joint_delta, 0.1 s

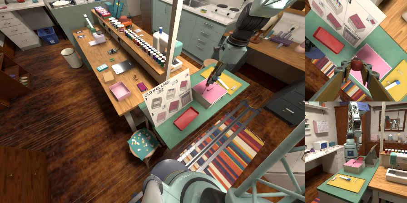R joints -12 27 113 1 41 -89, 685 148 1071, -1 1 -100, 98 19 -1, 31. Torso joints 149. Base. Camera 41 245 1565, 48 27 -84, 50 -87 0

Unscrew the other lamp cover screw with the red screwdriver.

R499499505494491290469 B500500500
